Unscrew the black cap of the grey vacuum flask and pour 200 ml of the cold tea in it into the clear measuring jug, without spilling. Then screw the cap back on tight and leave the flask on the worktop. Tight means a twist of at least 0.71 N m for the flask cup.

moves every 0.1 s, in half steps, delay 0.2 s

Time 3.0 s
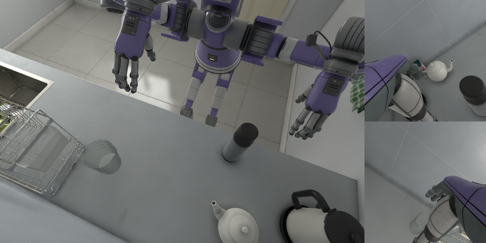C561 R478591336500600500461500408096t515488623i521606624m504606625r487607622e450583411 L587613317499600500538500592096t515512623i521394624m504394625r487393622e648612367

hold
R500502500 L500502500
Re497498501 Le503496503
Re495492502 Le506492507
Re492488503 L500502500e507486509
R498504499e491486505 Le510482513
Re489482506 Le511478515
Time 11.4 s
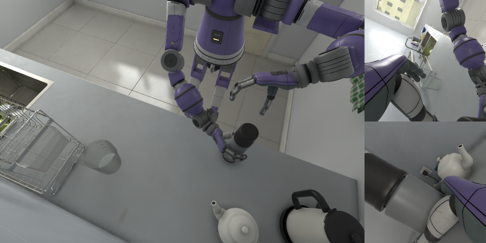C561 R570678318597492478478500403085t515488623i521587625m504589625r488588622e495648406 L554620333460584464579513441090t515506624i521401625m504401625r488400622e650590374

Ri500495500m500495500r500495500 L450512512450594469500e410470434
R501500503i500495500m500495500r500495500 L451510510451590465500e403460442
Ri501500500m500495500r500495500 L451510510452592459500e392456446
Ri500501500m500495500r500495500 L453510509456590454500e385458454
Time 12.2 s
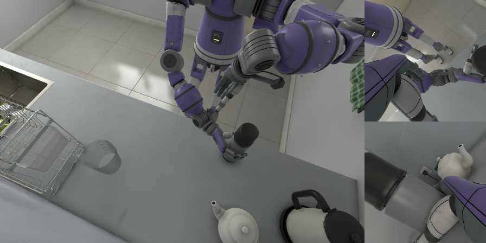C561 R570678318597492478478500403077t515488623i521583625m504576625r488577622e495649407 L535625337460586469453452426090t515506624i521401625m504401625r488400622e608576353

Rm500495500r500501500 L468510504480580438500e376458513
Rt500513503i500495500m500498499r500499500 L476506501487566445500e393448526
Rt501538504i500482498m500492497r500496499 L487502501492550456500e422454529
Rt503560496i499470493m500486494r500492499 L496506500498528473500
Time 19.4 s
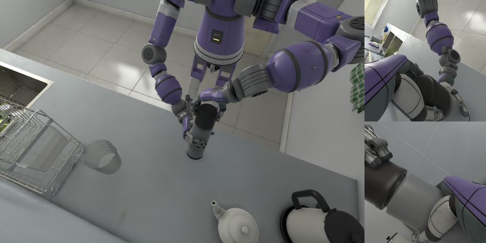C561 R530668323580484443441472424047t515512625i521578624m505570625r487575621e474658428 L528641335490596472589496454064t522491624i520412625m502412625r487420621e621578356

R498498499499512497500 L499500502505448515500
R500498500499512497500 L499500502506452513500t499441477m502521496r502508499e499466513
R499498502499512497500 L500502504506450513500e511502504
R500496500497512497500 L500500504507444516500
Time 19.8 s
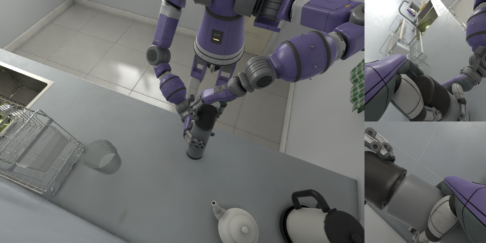C561 R529668322574482435433474431047t515512625i521578624m505570625r487575621e478662430 L528641335490596473599509494064t520492624i521412625m503412625r487419621e624570360

R500498500497512497500 L500500500506440517500t500441477
R499496497497514497500e519506501 L498498499505434519500
R498496499497518497500 L498498499508418523500
R498496499498520495500 L496498500510402528500
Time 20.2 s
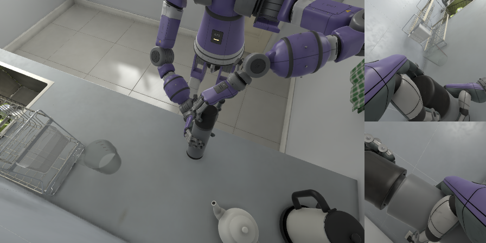C561 R529667322568479429427474437047t515512625i521578624m505570625r487575621e482664431 L527641336490596473592519534065t516492624i521412625m503411625r487418622e627578359

R498498499498522495500 L496498500510394530500e428530465
R498498499497522492500 L496498499510394530500
R498496499497522492500 L496496499510396530500e393514470
R500498500499522493500 L499498497510394530500
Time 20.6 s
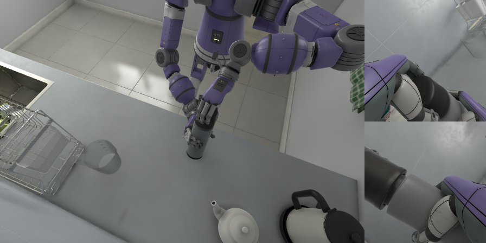C561 R528667321555475421417476450047t515512625i521578624m505570625r487575621e489666432 L527641335489596472543529585065t515492624i521413625m504412625r487418622e615586352

R498496499498522495500 L499496497510396528500e391506486
R500498500498522495500 L500498500510396528500e396474497
R498496499499522493500 L500496500509402525500e405446507
R501498498499518493500e527496487 L500494500508414523500e425440515
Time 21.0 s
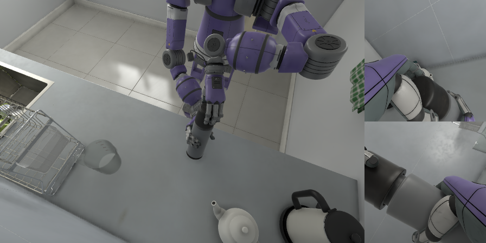C561 R527667321541471413409480464047t515512625i521578624m505570625r488575621e498667432 L526641335489596473469523592065t513492624i521413625m504412625r487417622e593586349

R501498498500514496500 L503492499508430518500e446448517
R501496498499510497500e510492487 L503490499505448515500e464458516
R501498498501508498500 L502494501504464510500e476470512
Re499494491 L499496502502478505500
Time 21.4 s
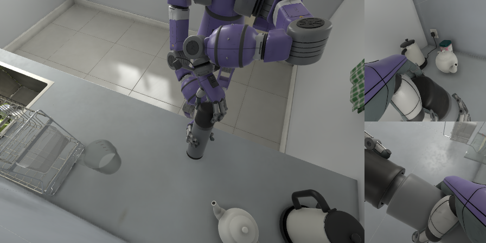C561 R526667321530469410405483474047t515512625i521578624m505570625r488575621e502666429 L526640335490596472425511565065t513492624i521414625m504411625r487417622e581576352

hold
Lt507440478i498539491m501522496
hold
L502498501500500500500
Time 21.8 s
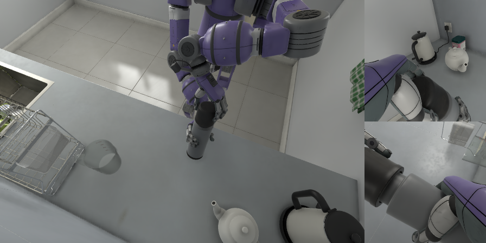C561 R526666320528469409404483476047t515512625i521578624m505570625r488575621e502665428 L526639335491596472418509557065t514492624i521413625m504412625r487417622e579574353

hold
hold
R500498500
hold
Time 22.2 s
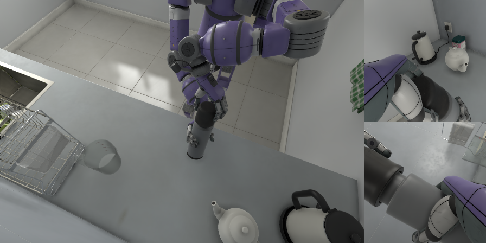C561 R526666320528469409404483476047t515512625i521578624m505570625r488575621e502665428 L526639335491596472418509557065t515492624i520413625m503412625r487418622e579574353

hold
Rt504549489i499471494m500485495 L502484505e499474508
L504468510e500450517
L504448517e502430527
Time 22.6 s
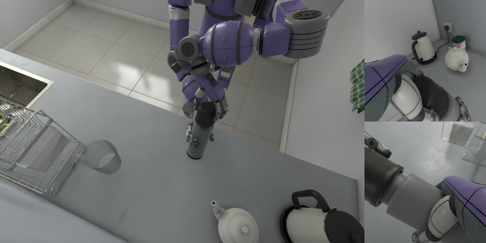C561 R526667320528469409404483476047t515512625i521578624m505570625r487575621e502666428 L527638335491596472418509557065t515492624i520413625m503412625r487418622e579572353

L505440519e504426532
R492498499504502501500 L508438518e504424538
R482500497507502503500e478500500 L508440518e504424543
R472502495511504504500e466498499 L506452513e506444535
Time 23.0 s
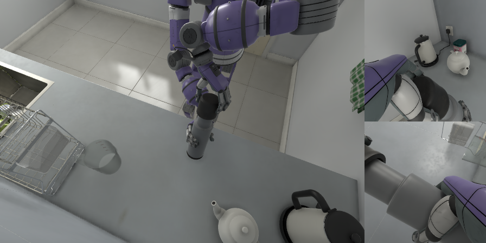C561 R526667320528469409404483476046t515512625i520578624m504570625r487575621e502666429 L528627338491596472418509557065t515492624i520413625m503412625r487418622e580558360

R465506495515506506500 L503470510
R455512495519508507500
R447512494521510506500
R437512496526512506500
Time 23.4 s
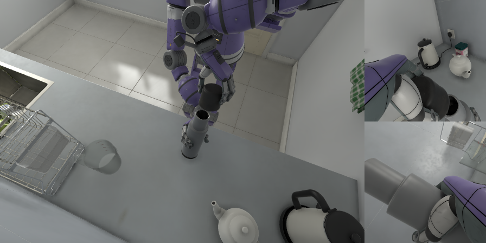C561 R519669319525479405404482478046t515512625i520578624m504570625r487575621e496666430 L528620340491596472418509557065t515492624i520413625m503412625r487418622e581550364

R431510496528514505500 L499498502
R423510497531516504500e472504521
R423508499533518503500e474502517
R421506503533518503500 L500500500
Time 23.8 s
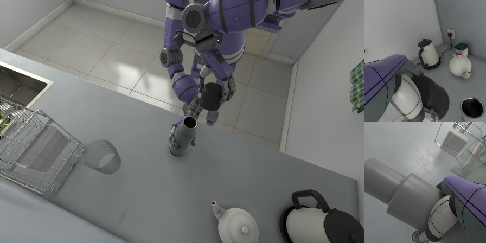C561 R504672318516498401403483484046t515512625i520578624m504570625r487575621e491667434 L528620340491596472418509557065t515492624i520413625m503412625r487418622e581550364

R421504505534520501500
R422502507534520501500
R426498507534520501500
R425496509536520502500e480492492
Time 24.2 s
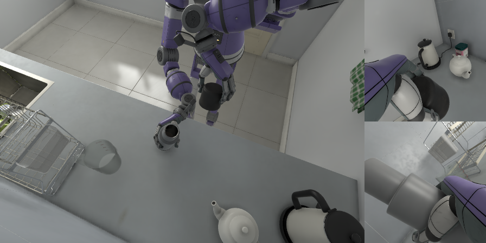C561 R487675319503522402401485494046t515512625i520578624m504570625r487575621e487667437 L528620340491596472418509557065t515492624i520413625m503412625r487418622e581550364

R420492511536520502500e475488488
R419492515536518502500e473486487
R420490517537518500500e474484483
R416488520537518500500e471482480
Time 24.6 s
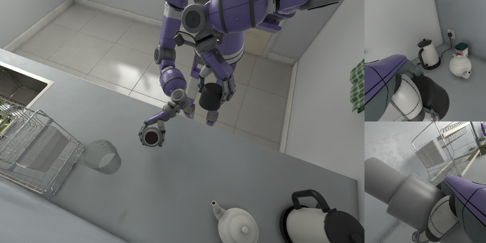C561 R471675321490544411401485503046t515512625i520578624m504570625r487575621e483666435 L528620340491596472418509557065t515492624i520413625m503412625r487418622e581550364

R416486520537518500500e470480479
R411484522539516500500e470478477
R413484523539514499500e475478477
R415484524538512498500
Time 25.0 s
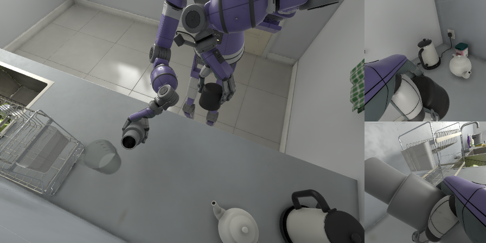C561 R453674326480565426402484512046t515512625i520578624m505570625r487575621e477662431 L528620340491596472418509557065t515492624i520413625m503412625r487418622e581550364

R419484524535510499500e477476476
R428484523531508497500e486480477
R435486521529506499500e496484477
R448488516525504497500e496484479
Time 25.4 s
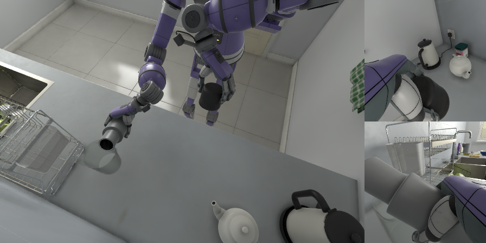C561 R436672331477580445403482515046t515512625i520578624m505570625r487575621e472657427 L528620340491596472418509557065t515492624i520413625m503412625r487418622e581550364

R458488513522504498500
R468492511518504499500
R477492508513502499500e496490488
R489496506e503496493
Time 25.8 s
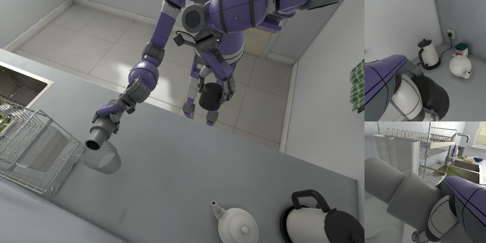C561 R427671334477588458403482515046t515512625i520578624m505570625r487575621e471654423 L528620340491596472418509557065t515492624i520413625m503412625r487418622e581550364

hold
R500494500
hold
Lt504439477m502521496
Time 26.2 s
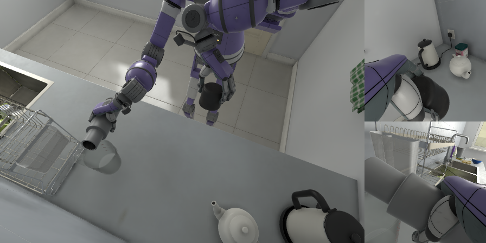C561 R425671335477589460403482514046t515512625i520578624m505570625r487575621e471654423 L528620340491596472418509557065t515492624i520413625m503412625r487418622e581550364

hold
R505494504506500500500
R509494510512500498500
R509492510516500498500
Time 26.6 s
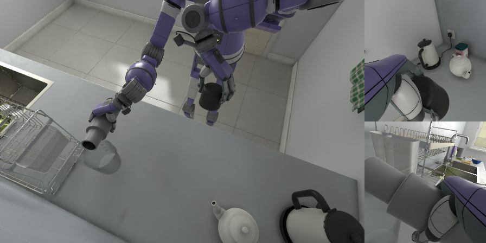C561 R425671335477589461403481514046t515512625i520578624m505570625r487575621e471654422 L528620340491596472418509557065t514492624i520413625m504412625r487417622e581550364

R505490509518500499500
R502490505520500499500
R500492504520500497500
R499490502516500498500
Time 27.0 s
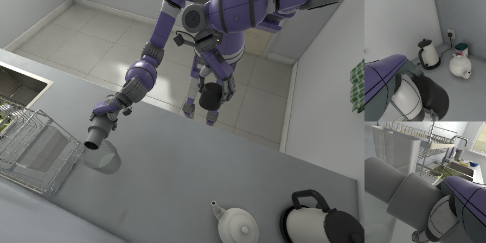C561 R426670337478593471403481512046t515512625i520578624m505570625r487575621e471652420 L528620340491596472418509557065t514492624i520413625m504412625r487417622e581550364

R500492500512500498500
R502492501509500499500
Rt502548489m500486495r501491499
R502494501506500500500
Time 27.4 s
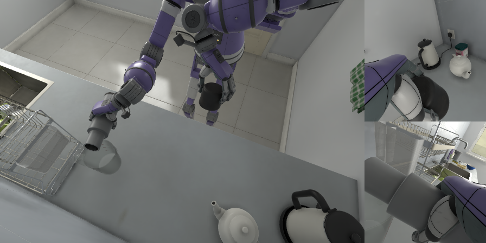C561 R426669337479596479402481511046t515512625i520578624m505570625r487575621e471649417 L528620340491596472418509557065t514492624i520413625m504412625r487417622e581550364

R500494500506500500500
R500492500507500499500 Lt506439477i500538491
R502494501507500499500
R502494501
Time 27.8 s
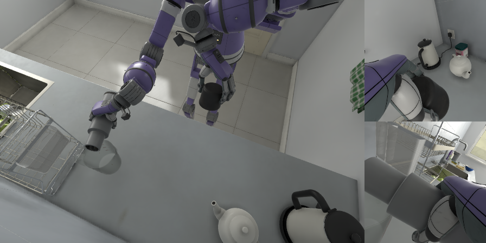C561 R426669338479596483402480510046t515513625i520578624m504570625r487575622e471648416 L528620340491596472418509557065t514492624i521413625m504412625r487417622e581550364

R502494501506500500500
R500492500506500500500
R500492500507500499500
R500494500507500499500
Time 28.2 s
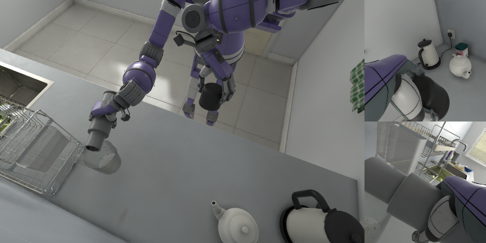C561 R426668338479597486402480509046t515513625i520578624m504570625r487575622e471647415 L528620340491596472418509557065t514492624i522414625m505412625r488417622e581550364

hold
R502494501506500500500 Lt507439477
R500492500506500500500
R500492500507500499500
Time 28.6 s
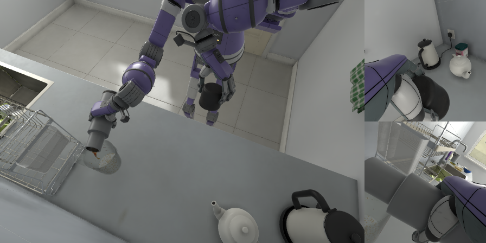C561 R426668338480597489402480509046t515513625i520578624m504570625r487575622e471646414 L528620340491596472418509557065t514492624i522414625m505412625r488417622e581550364

R500494500e513498490
R502494501504500500500
hold
R500496500497500501500
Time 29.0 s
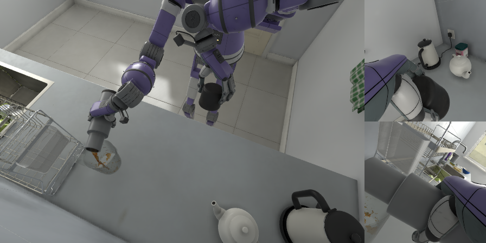C561 R426668338480598493402481508046t515513625i520578624m504570625r487575622e473645412 L528620340491596472418509557065t515492624i522414625m505412625r488417622e581550364

R499502502489500500500
R500506504482500501500
R501506503473500502500
R502506501471500503500
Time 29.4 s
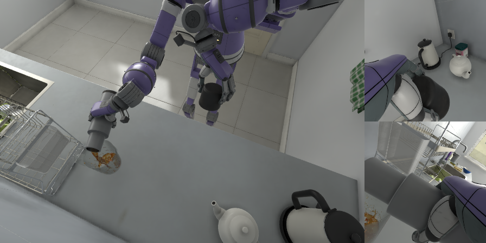C561 R426668338479597487402481509046t515513625i520578624m504570625r487575622e473648414 L528620340491596472418509557065t515492624i522414625m505412625r488417622e581550364

R501508498469500503500 Lt508439477i497539491
R501506498473500502500
R501504498480500501500
R501500498487502501500
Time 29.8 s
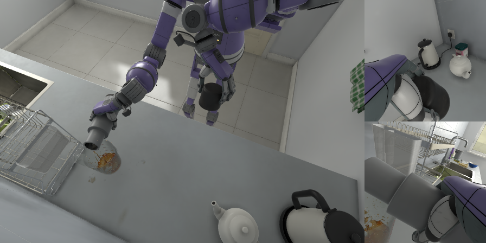C561 R426670337478592466403481513046t515513625i520578624m504570625r487575622e474654421 L528620340491596472418509557065t517493624i520413625m504412625r488418622e581550364

hold
Lt503439477i500539491
hold
hold
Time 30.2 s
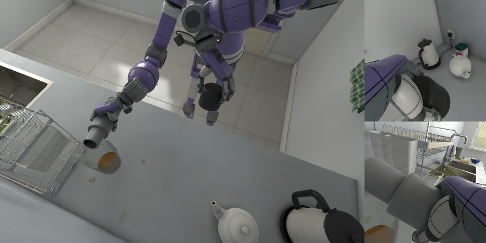C561 R426671336477589460403482515046t515513625i520578624m504570625r487575622e475656423 L528620340491596472418509557065t518493624i520413625m504412625r487419622e581550364

hold
hold
hold
hold
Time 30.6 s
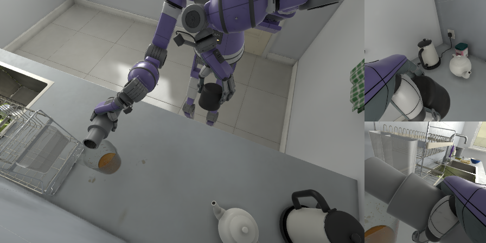C561 R426671336477589461403482515046t515513625i520578624m504570625r487575622e475656423 L528620340491596472418509557065t517493624i521414625m504412625r488419622e581550364

R499494502509500499500
R500492504516500498500 Lt503439477
R501490503520498497500
R503492503520500497500
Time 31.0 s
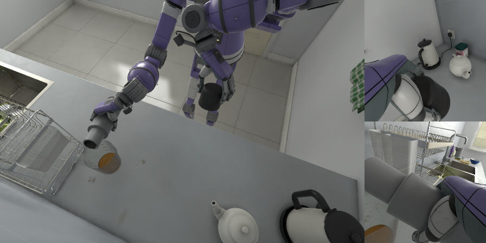C561 R426670336477591465403481514046t515513625i520578624m504570625r487575622e474655421 L528620340491596472418509557065t517493624i521414625m504412625r488419622e581550364

R501490503520500499500
R501490503520500499500
R500488500520500497500
R502488501520500497500
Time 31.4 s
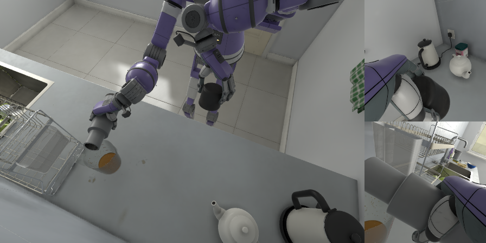C561 R426669337478595477403480512046t515513625i520578624m504570625r487575622e474651417 L528620340491596472418509557065t516493624i521414625m504412625r488418622e581550364

R502490501515500500500
R502494501511500500500
R500494500507500499500
R500492500507500499500
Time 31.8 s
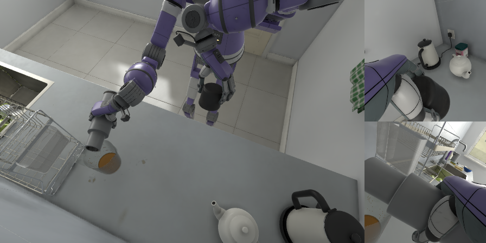C561 R426668338479597487402480510046t515513625i520578624m504570625r487575622e474648414 L528620340491596472418509557065t516493624i521414625m504412625r488418622e581550364

R500492500507500499500 Lt503439477
R500492500509500499500
R500492500507500499500
R503492499506500500500
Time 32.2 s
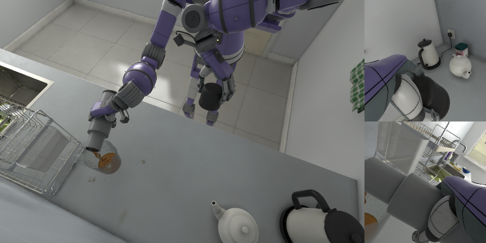C561 R426668338480598492402480509046t515513625i520578624m504570625r487575622e473646412 L528620340491596472418509557065t515493624i521414625m504412625r487418622e581550364

R502494501507500499500
R502494501509500499500
R501492498507500499500
R501492498506500500500
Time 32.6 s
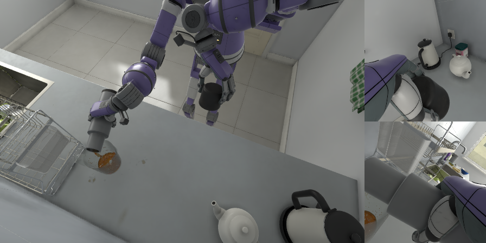C561 R426667338480598497402481508046t515513625i520578624m504570625r487575622e473644410 L528620340491596472418509557065t514493624i521414625m504412625r487418622e581550364

R501492498506500500500
R500494500509500499500
R501492498507500499500
R500492500507500499500
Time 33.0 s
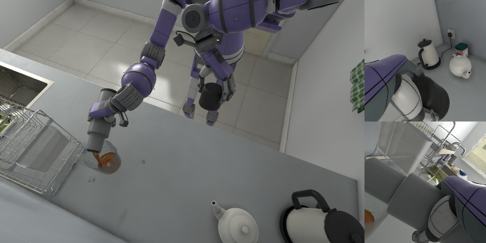C561 R426666338480598502402480507046t515513625i520578624m504570625r487575622e474642408 L528620340491596472418509557065t514493624i521414625m504412625r487418622e581550364

R500494500
R500496500500500500500
R501502503488500502500e510520513
R500508504480500503500
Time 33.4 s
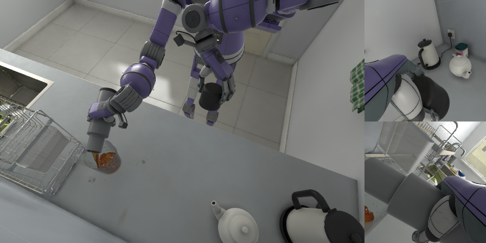C561 R426666338481598504402481506046t515513625i520578624m504570625r487575622e474640407 L528620340491596472418509557065t514493624i521414625m504412625r487418622e581550364

R502514505469500503500
R500514504464500503500
R501514503460500503500
R500510500460500503500e498542549
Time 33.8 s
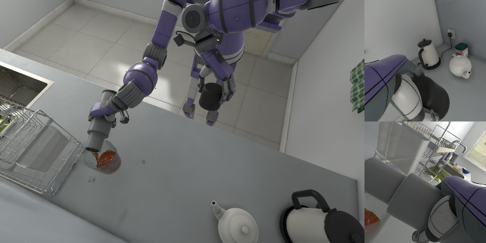C561 R426668338479597485402481510046t515513625i520578624m504570625r487575622e476649414 L528620340491596472418509557065t514493624i521414625m504412625r487418622e581550364

R501508498467500502500e494530541
R500504496478500502500 Lt506439477
R500500496488500502500
hold
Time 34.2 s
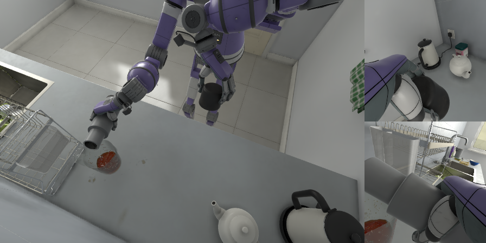C561 R426670336478590463403482514046t515513625i520578624m504570625r487575622e475655422 L528620340491596472418509557065t515493624i521414625m504412625r487418622e581550364

R501498503500500500500
hold
hold
hold
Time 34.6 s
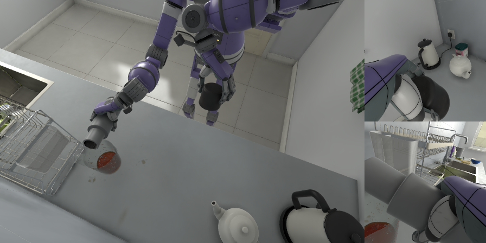C561 R426671336477589461403482515046t515513625i520578624m504570625r487575622e476656422 L528620340491596472418509557065t515493624i521414625m504412625r487418622e581550364

hold
hold
R500494500509500499500
R501492503515500500500
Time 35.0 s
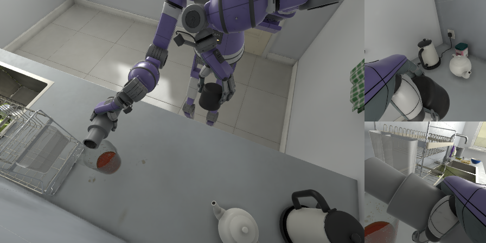C561 R426671336477589461403482515046t515513625i520578624m504570625r487575622e476656422 L528620340491596472418509557065t515493624i521414625m504412625r487418622e581550364

R501490503518500499500
R502494505519500497500
R501490503520500497500
R501492503520500499500
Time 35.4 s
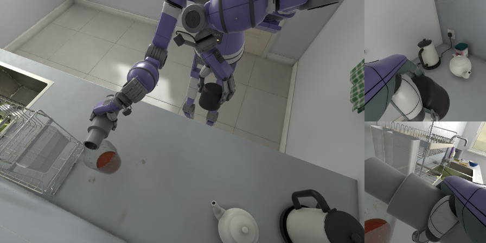C561 R426670337478593471403481513046t515513625i520578624m504570625r487575622e475653419 L528620340491596472418509557065t515493624i521414625m504412625r487418622e581550364

R500490500520500499500
R500492500518500499500
R501488498518500499500
R502490501518500499500
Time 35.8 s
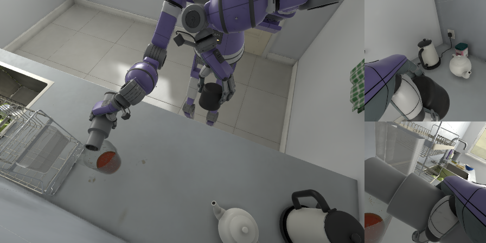C561 R426669338479596483403480510046t515513625i520578624m504570625r487575622e474649415 L528620340491596472418509557065t515493624i521414625m504412625r487418622e581550364

R501490498514500497500
R500492500510500497500
R500494500507500499500
R500494500506500500500
